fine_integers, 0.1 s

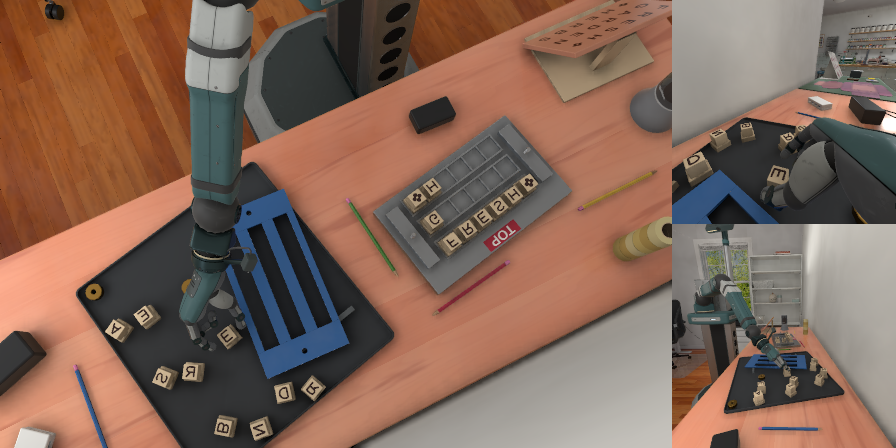R 509 623 803, -10 64 -76, 98 20 4, 30, tips 15 16 125, 15 78 125, 6 44 74. Base. Camera 357 768 1849, -10 -22 -97, -90 44 0
50940,62262,80251,-15919,-19821,-6315,3015,1525,1568,12466,1524,7776,12548,601,4390,7384,0,0,0

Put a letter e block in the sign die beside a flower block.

50941,62477,81010,-15165,-22933,-4251,3051,1546,1578,12468,1521,7805,12542,600,4392,7397,10,0,3
